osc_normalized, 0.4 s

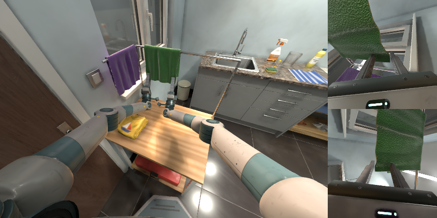R 893 -11 1065, 86 -7 50, -50 4 87, 54. L 958 190 1058, 90 2 44, 44 1 -90, 53. Base. Head 4 45. Camera 139 7 1517, 70 5 -71, 7 -100 0

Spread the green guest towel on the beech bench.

[0.000, 0.000, 0.000, 0.000, 0.000, 0.000, 0.35, -0.005, 0.004, 0.000, 0.000, 0.000, 0.000, 0.38, 0.000, 0.000, 0.000, 0.000, 0.000]
